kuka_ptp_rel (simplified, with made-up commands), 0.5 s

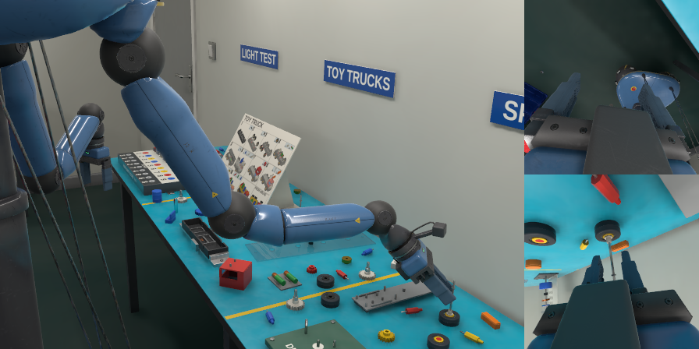R joints 45 23 69 -22 -52 -148, 485 -711 70, 25 -66 -71, 94 35 0, 31. L joints 27 11 104 0 -115 -27, 448 400 105, 0 0 -100, 0 -100 0, 94. Torso joints 671. Base. Camera -587 -959 668, 78 54 -31, 57 -82 1

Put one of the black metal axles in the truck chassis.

R: PTP_REL {A1 0.07, A2 0.42, A3 -4.11, A4 -1.14, A5 3.42, A6 1.78}
R: GRIP(17.2)
